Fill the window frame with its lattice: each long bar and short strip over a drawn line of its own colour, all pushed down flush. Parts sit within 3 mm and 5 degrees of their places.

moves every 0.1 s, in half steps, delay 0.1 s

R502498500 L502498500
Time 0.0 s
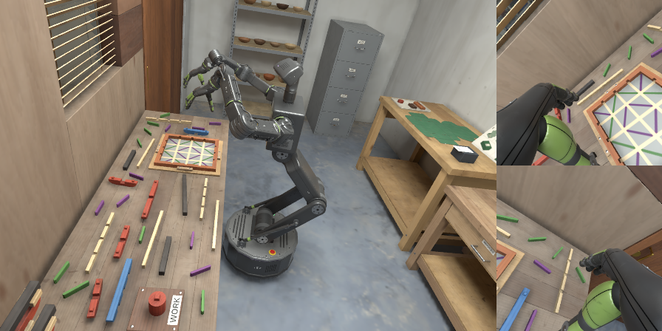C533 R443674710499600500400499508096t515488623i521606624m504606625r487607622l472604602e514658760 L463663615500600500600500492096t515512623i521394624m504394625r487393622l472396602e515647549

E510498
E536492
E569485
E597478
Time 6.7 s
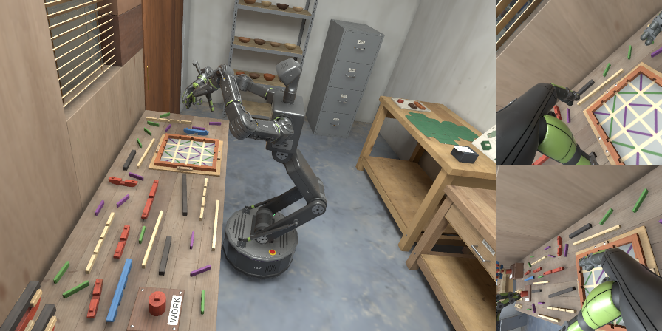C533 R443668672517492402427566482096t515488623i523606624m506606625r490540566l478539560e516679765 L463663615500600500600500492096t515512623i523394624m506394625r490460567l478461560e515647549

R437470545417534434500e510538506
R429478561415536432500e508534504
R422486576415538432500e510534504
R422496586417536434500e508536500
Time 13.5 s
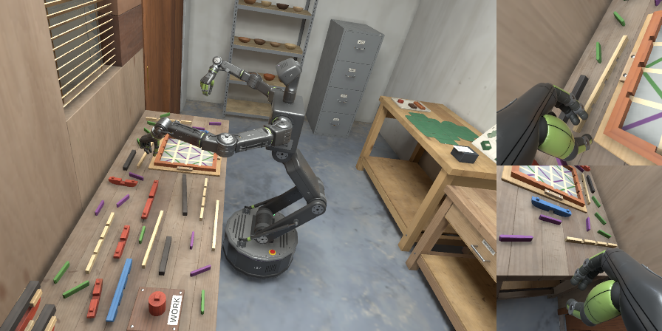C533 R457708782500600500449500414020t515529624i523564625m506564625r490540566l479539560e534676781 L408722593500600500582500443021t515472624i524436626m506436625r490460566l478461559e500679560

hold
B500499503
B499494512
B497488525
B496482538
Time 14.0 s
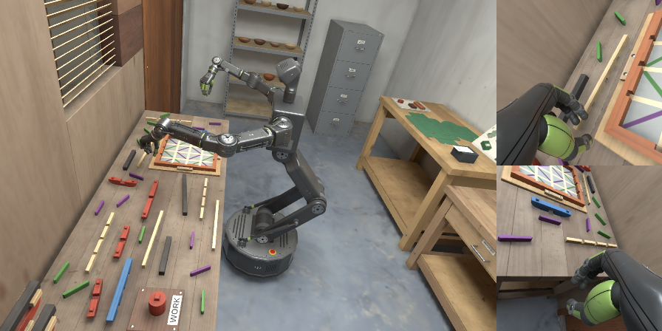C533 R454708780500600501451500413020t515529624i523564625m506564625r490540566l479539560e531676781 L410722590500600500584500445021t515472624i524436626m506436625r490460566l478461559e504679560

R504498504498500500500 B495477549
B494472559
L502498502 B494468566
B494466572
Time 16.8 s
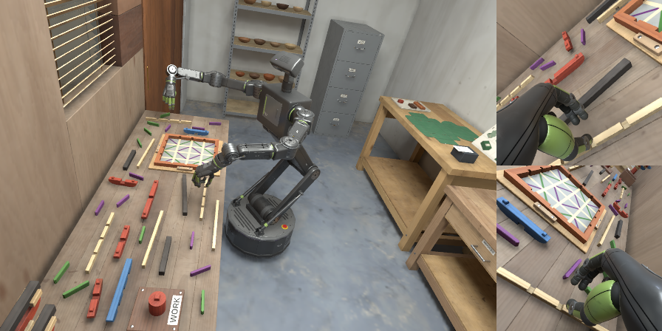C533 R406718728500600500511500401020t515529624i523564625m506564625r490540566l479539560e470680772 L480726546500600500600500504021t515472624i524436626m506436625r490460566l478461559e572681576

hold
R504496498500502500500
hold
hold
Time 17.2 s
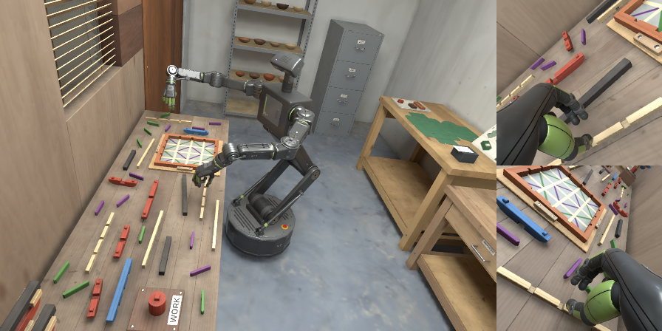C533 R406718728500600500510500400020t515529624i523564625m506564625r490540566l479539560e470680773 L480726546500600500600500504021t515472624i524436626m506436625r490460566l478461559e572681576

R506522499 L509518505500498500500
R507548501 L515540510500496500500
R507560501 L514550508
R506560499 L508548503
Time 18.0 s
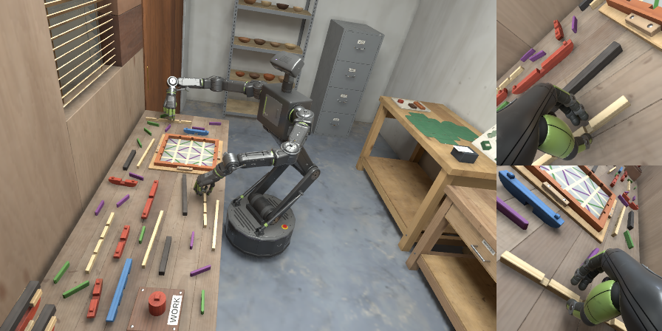C533 R407738728500600500510500400020t515529624i523564625m506564625r490540566l479539560e472688774 L482741547501600500600499505014t515469624i524440626m506439626r490460566l478461559e575688576

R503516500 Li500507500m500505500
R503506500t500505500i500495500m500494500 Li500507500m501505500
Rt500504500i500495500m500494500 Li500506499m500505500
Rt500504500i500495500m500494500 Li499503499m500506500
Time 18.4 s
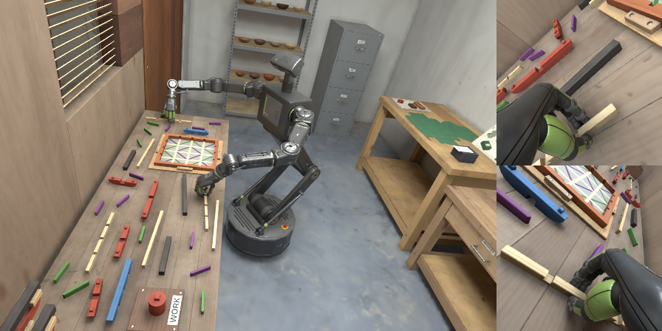C533 R407741728500600500510500401010t515534625i524559626m506558626r490540566l479539560e472690773 L482741547500600500600500505012t515473625i524447626m506445626r490460566l478461559e575688576

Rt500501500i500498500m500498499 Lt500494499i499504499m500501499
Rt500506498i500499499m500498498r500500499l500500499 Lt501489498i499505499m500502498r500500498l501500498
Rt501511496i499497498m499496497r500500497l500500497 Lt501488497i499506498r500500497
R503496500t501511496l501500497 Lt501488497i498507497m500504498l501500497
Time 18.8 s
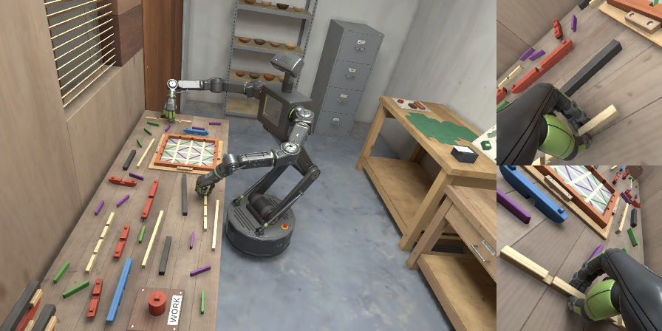C533 R407741728500600500510500401008t515535624i524558625m506558625r490540564l479539558e472689773 L482741547500600500600500505008t515470624i525447626m506447625r490460563l479461558e575688576

R503488500i499495499m499494498r500500497 Li498508497r500500497
R503468500r500500497l501501497e499484502 L502496501r500500497l500500498
R503446500r500500497e496474502 L503488500r500500497l500500498
R503428500i499495498r500500497l500500498e497472500 L503466500
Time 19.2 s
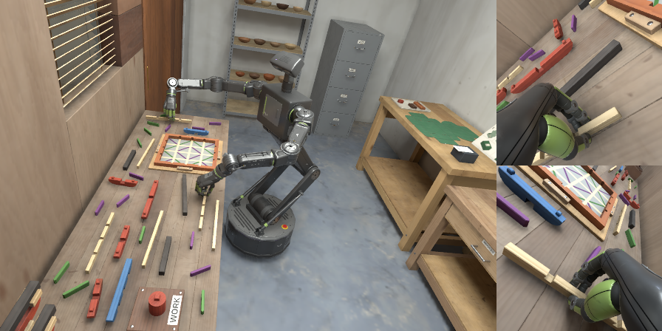C533 R407733728500600500510500401007t515535624i524558626m506557626r490540561l479540555e472686774 L482739547501600500600499505007t514470624i525448626m507447625r491460560l479460555e575687576

R503422502r500500497l500500498e494470498 L503440502r500500497l500499498
R502424501 L501422511e504464495
R503434500r500501497l500501498 L499420527t502489497r500499498l500499498e504462495
R504458498 L494432553t502492499i498505499m499503499l500499498e508466496
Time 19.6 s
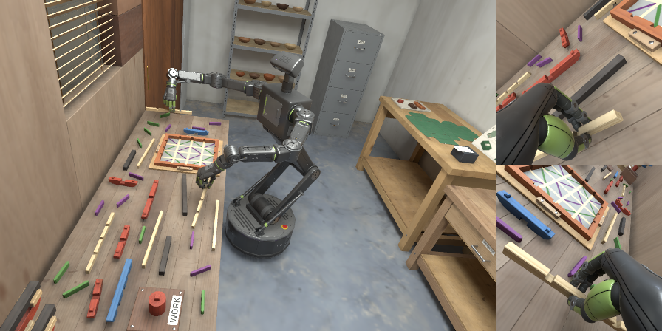C533 R407718728500600499510499401007t515535624i523558625m506557626r491541558l479540552e471680774 L481724551500600500600500505007t514470624i525449626m507447625r491460558l479459552e576680574

L491454577r499498499l500499499e505476497
Rt500510497r499501499l500501499 L487476594t503492498i498506498e498486499
L485488603500502500500t503491497m500504498e496494502
L487496604t503489497e488492503
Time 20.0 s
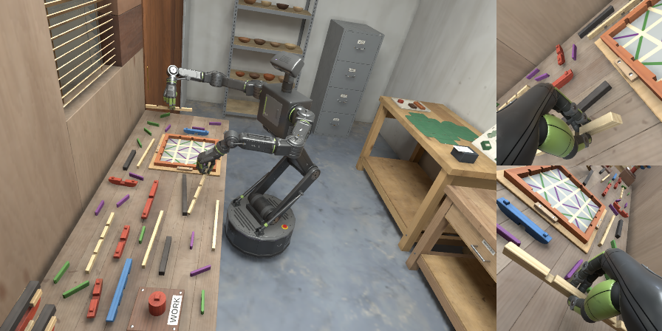C533 R407718728500600500510500401007t515535624i523558625m506557626r490541557l478541551e471680774 L478720569500600499600500505006t515470624i525449626m506448625r490458557l478458552e578677574

Rr500502499 L486496606r500499499
L487498604500500500500i498506498l500500499
L487496604
L487498604500502500500
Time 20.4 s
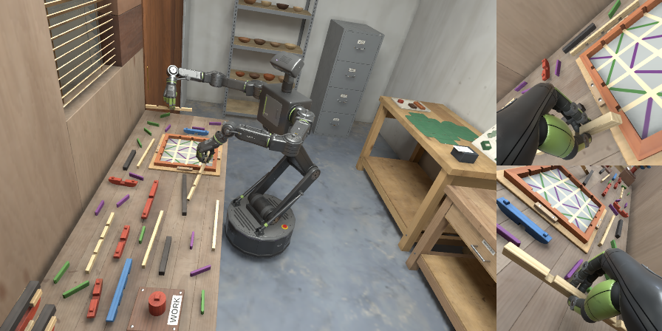C533 R407718728500600500510500401007t515535624i523558625m506557626r490543556l478541551e471680774 L474720595500600499600500505005t515469624i525449626m506449624r490457556l478458551e573675575

L487498604
L487498604
L487498604499500502500e449492526
L487498604e444488532
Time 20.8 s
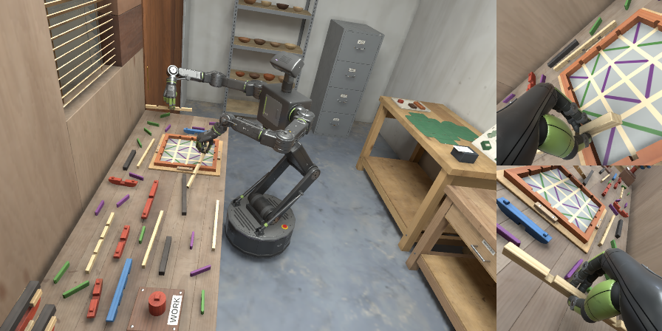C533 R407718728500600500510500401007t515535624i523558625m506557626r490543556l478541551e471680774 L471720614500600499600500504005t515469624i525449626m506449624r490457556l478458551e563674580

L487498601500502500500
L489508598
L489510588t502491498m500501499
L494526566t502492498i498505498l501500501
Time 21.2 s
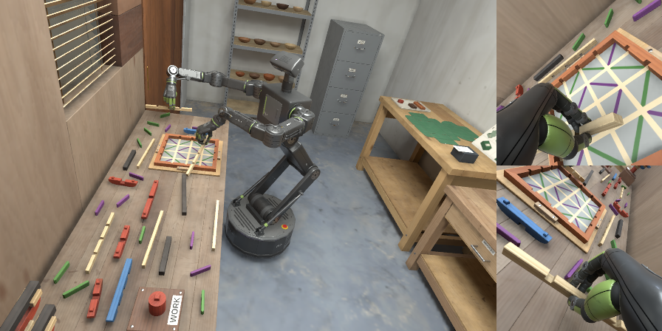C533 R407718728500600500510500401007t515535624i523558625m506557626r490543556l478541551e471680774 L467721636500600498600500503005t515469624i525449626m506450624r490457556l478458551e551674588

L496534540m500499500r500500501
L500526520500500500500i498506498m500499501
Lt503491498i498505498
R503496500
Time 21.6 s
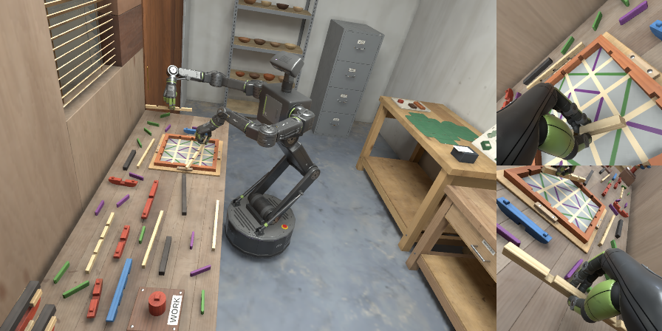C533 R407718728500600500510500401007t515535624i523558625m506557626r490543556l478541551e471680774 L466727641500600498600500503005t515470624i525449626m506450623r490457557l479458552e548677591

hold
hold
Lt503490497
L504498498
hold
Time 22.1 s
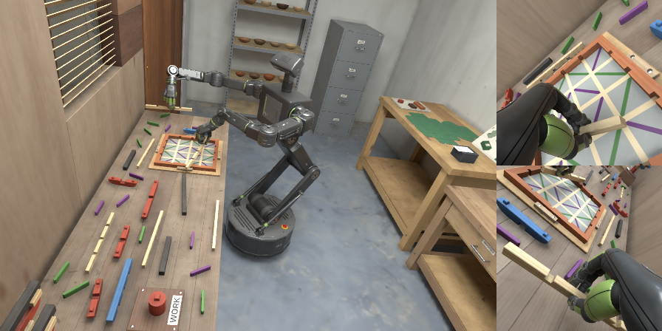C533 R407718728500600500510500401007t515535624i523558625m506557626r490543556l478541551e471680774 L466727641500600498600500503005t515470624i524450626m506450623r490457557l479458552e548677591

L502498497
Lt503489497
Lr500500499
Rt500509498i499495498 Ll500500499
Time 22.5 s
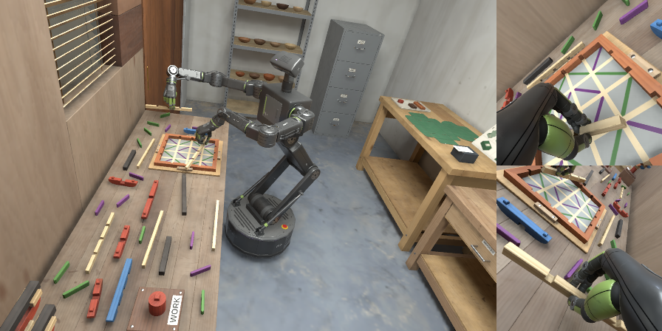C533 R407718728500600500510500401007t515535624i523558625m506557626r490543556l478541551e471680774 L466727641500600498600500503005t515470624i524450626m506450623r490457557l479458552e548677591

L504502501498500503500i498505498m500498502
L506510502493500505500
L506518502489500507500t503488497e498504503
Re498502496 L505520504490500510500e495502506
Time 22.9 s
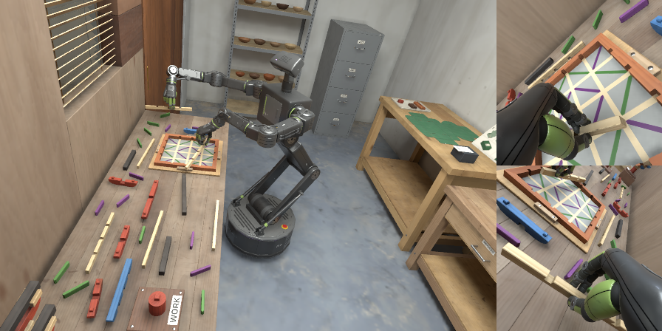C533 R407718728500600500510500401008t515534625i523557625m506557626r490543556l478541551e471679774 L467729641497600493600503503005t515470624i524450626m506450624r490458556l478458551e548678591

L503518502490500510500e492504507
Re498504496 L506520502489500507500
L506512502490500510500
L506514502490500510500
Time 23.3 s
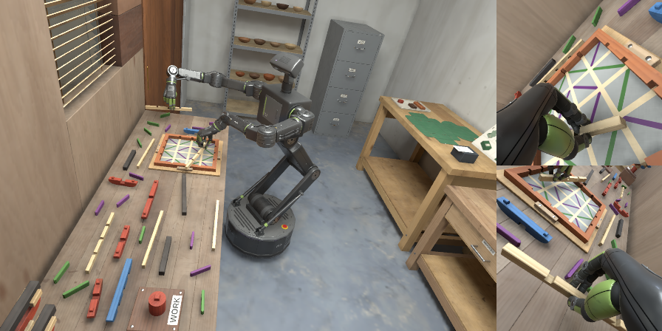C533 R407717728500600499510499401008t515534625i523557625m506557626r490543556l478541551e471679774 L467733641490598485599510503005t515470624i524450626m506450624r490458556l478458551e547678592

L506520502492500507500
L503512502493500505500
L503508502495500503500t501494499i500503500m500499501
L504502501t500499500i500499500m500499500
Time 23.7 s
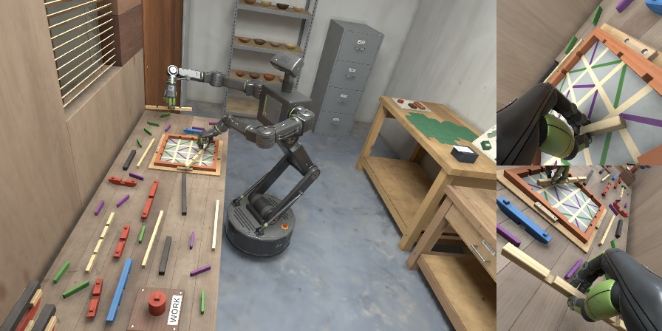C533 R407718728500600500510500401008t515534625i523557625m506557626r490543556l478541551e471680774 L467736642486597480599514502005t515470624i524449626m506450624r490458556l478458551e546681593

Lt500502500i500498500m500498500
Lt500504500i499497500m500496500
Lt501510499i500488500m500486500r500501502l500501501
Lt501508500i499486499m500483501r500501504l501503503
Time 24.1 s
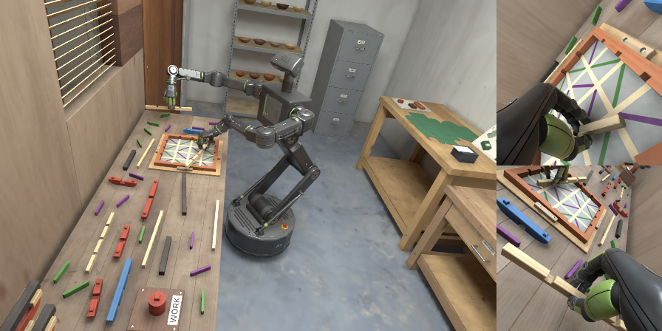C533 R407718728500600500510500401008t515534625i523557625m506557626r490543556l478541551e471680774 L467736642486597480599514502021t515477624i524440626m506442623r490458557l478459552e546681593

Lt500501500i499483498m500481501l501502505
Lt500496500m500486501r500501506l500501503
Li500498500m500497501r500501505l500500502
L506498499i501503501m500504501r500501505l500500502
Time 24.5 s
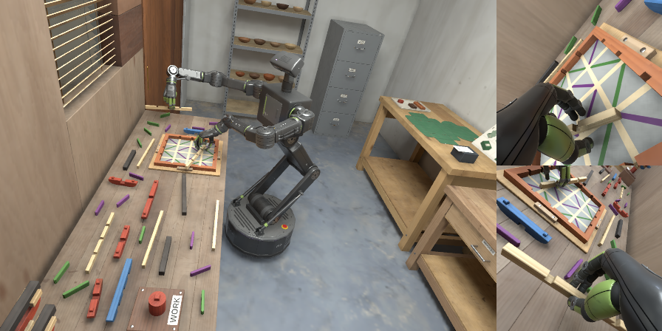C533 R407718728500600500510500401008t515534625i523557625m506557626r490543556l478541551e471679774 L467736642486597480599514502033t515475624i523428625m506426625r490460563l478461556e546681593

Li501504501r500500502
L506496499r500500501l500500502
L506484499
L506466499i500501500l501500502
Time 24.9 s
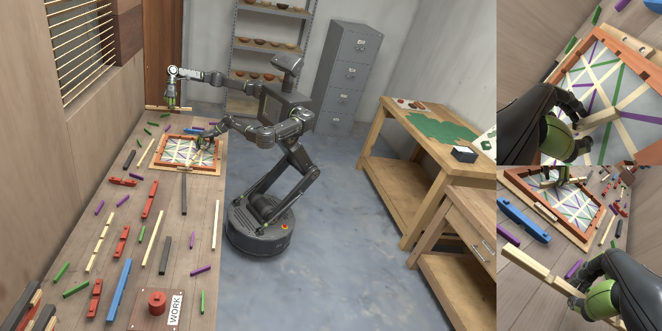C533 R407718728500600500510500401008t515534625i523557625m506557626r490543556l478541551e471680774 L468734642486597480599514502028t515474624i524432626m506431625r490460566l478461558e547680592

L502458494501504498500
L498460483504510495500
L495470471506514492500
L493482464507518491500
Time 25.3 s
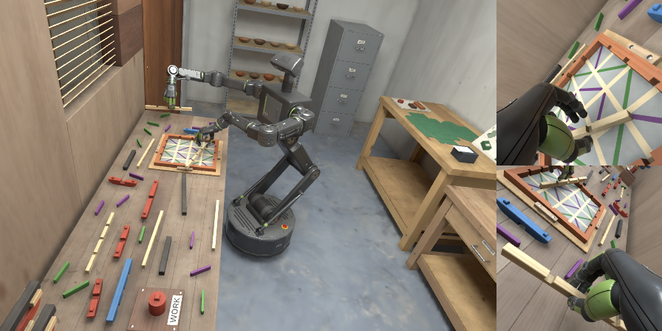C533 R407718728500600500510500401008t515534625i523557625m506557626r490543556l478541551e471679774 L467728638489598484599510494028t515474624i524432625m506431625r490460566l479461559e550676590

L494490462506522489500t500498500i500502500m500501500
L492490461506522489500t500494499i499504499m500503499r500500498l500500499
Rt500511497i500496499 L492490465506520489500t500499500i500501500m500501500r499500500l500500501
L493490469505518491500t500495499i500503499m500503499r500500499l500500499
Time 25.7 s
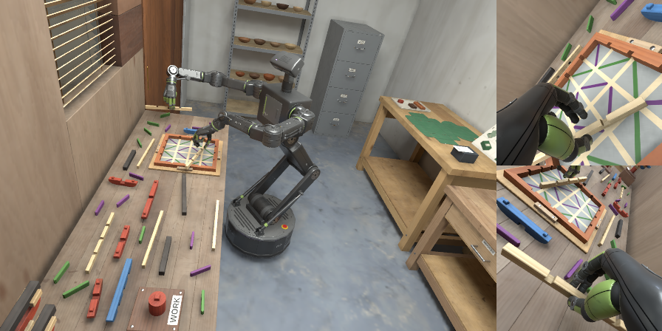C533 R407718728500600500510500401007t515534625i524557625m506557626r490543556l478541551e471680774 L465726630496599489598502479022t515471624i523435625m506433625r490460565l479461559e553674586

L497492478505514494500t500501500i501500500m501500500r500500501l500500501
Lt500496499i500502499m500502499r500500499l500500499
L502498497t500502501i500498501m500500501r500500501l500500501
Lt500502501
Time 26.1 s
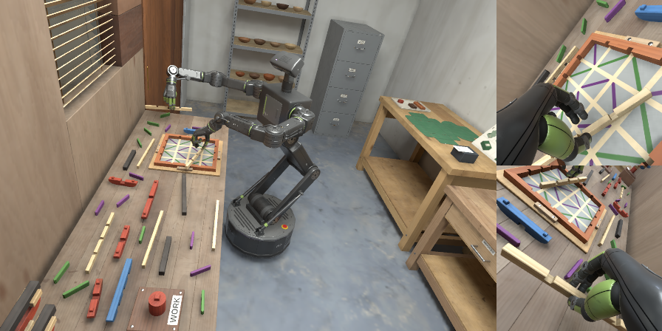C533 R407718728500600500510500401007t515535625i524557625m506557626r490543556l478541551e471680774 L465725628497600491597501475022t515471624i524434625m506434625r490460566l479461559e554674586

hold
L498508499498498499500
L491522495497494498500
L489530494498492496500
L492530497
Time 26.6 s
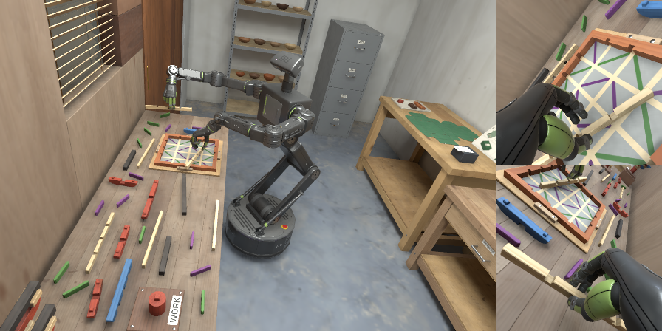C533 R407718728500600500510500401007t515535625i524557625m506557626r490543556l478541551e471680774 L463730627499599490598498478023t515472624i524434626m506434626r490460566l479461560e552676587

L500528497498498499500
L502524497
L502516497t500495500i500506500m500506500e499504502
L504510498
